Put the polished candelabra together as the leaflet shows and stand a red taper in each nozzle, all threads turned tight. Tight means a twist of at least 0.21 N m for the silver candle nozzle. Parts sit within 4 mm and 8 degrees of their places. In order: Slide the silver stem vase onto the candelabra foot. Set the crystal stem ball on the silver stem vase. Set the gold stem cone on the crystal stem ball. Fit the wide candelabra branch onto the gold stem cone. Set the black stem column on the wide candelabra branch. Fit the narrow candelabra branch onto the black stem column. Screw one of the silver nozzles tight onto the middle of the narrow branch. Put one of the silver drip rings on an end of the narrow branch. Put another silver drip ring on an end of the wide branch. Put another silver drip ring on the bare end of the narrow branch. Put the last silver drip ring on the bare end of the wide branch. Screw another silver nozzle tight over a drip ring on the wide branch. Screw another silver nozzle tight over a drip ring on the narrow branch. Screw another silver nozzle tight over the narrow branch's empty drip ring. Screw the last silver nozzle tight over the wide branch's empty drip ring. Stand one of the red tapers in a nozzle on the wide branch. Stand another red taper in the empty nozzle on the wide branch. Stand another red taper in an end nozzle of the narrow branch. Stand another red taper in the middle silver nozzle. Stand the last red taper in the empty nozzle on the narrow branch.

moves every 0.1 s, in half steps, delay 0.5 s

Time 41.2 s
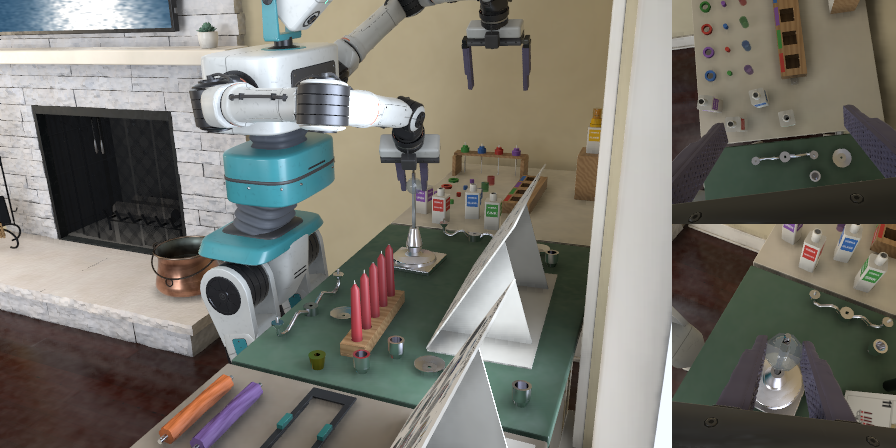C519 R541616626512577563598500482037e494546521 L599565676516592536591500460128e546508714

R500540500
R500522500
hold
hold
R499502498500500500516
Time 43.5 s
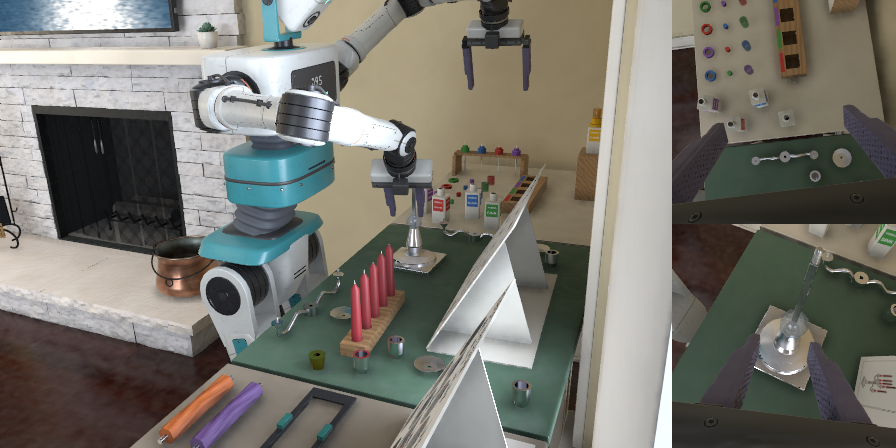C519 R534625611511580559598500481053e485548513 L599565676516592536591500460128e546508714

R438494410485500505500e406492478
R440496406485500505500e401502483
R444498405484500503500e403510491
R446502404484500503500e403516497
R449504402485498505500
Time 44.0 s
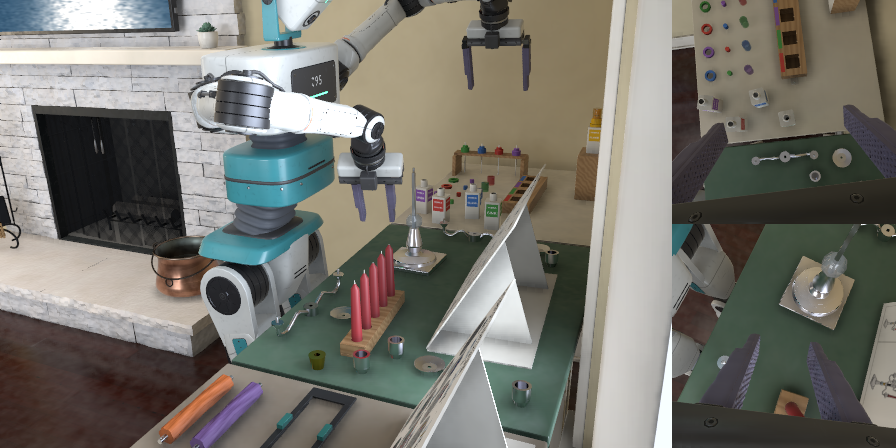C519 R516620588509588547598500482053e462541501 L599565676516592536591500460128e546508714

R452508399483498506500
R458512396482500504500
R464518395484500503500
R470524395485500505500
R476534397483500506500
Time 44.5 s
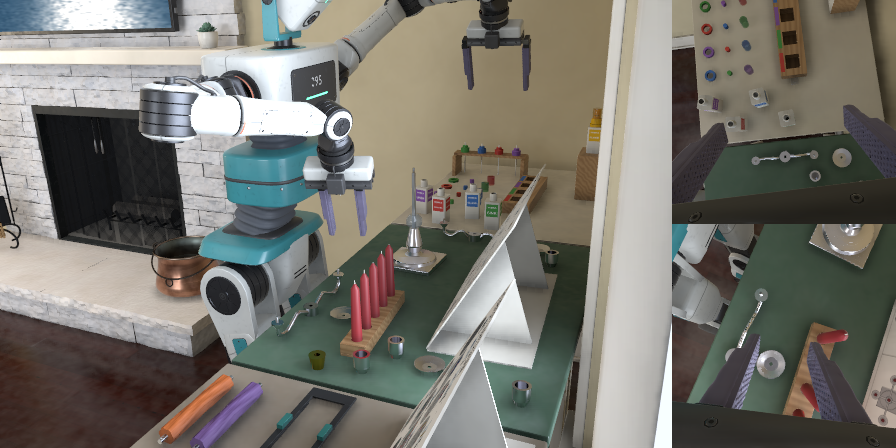C519 R500618562508593535598499481053e433542497 L599565676516592536591500460128e546508714

R481546398482500504500
R488560408482500504500
R494574421484500503500
R500586438484500503500
R502588457484500503500
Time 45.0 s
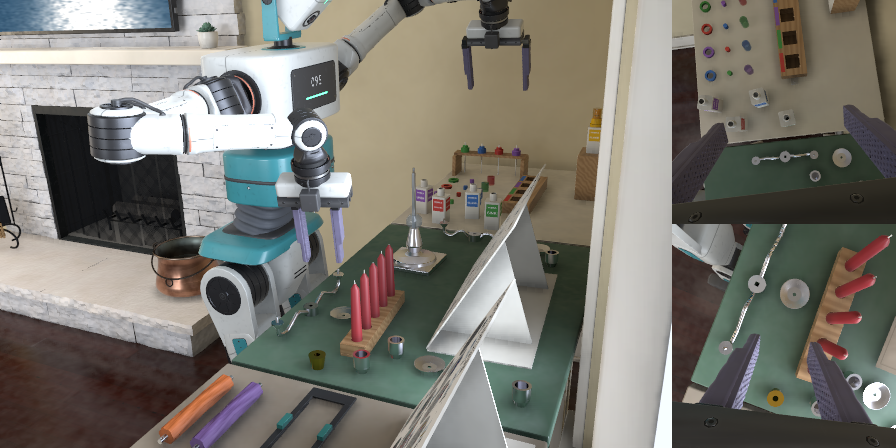C519 R489622534505598522598499482053e413550501 L599565676516592536591500460128e546508714

R502574477487500501500
R500552491491500500500
R499528498
hold
hold
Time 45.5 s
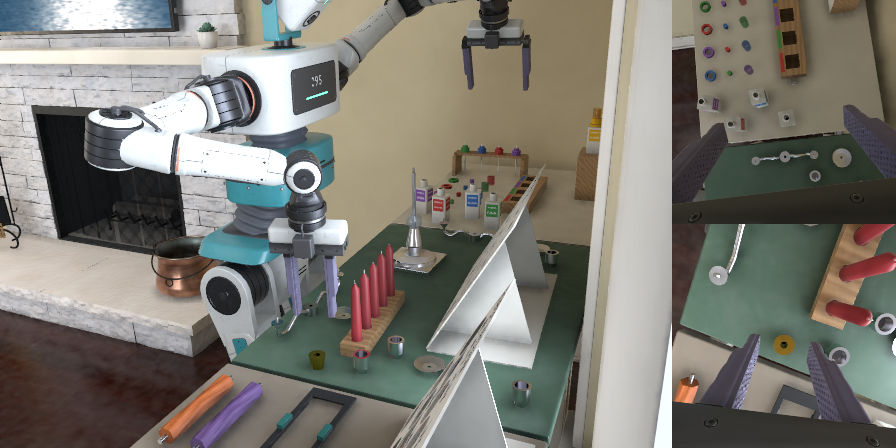C519 R486640512501600507598500482053e413552501 L599565676516592536591500460128e546508714

hold
R500514500
R500530500498500501500
R500534500
R500528500
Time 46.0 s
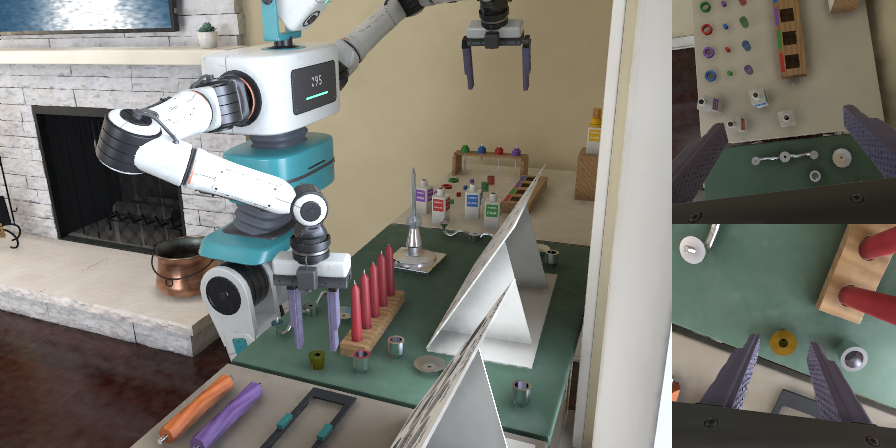C519 R486652509500600500598500482053e418553499 L599565676516592536591500460128e546508714

R500514500
hold
R500500500
R500500500500500500470
hold
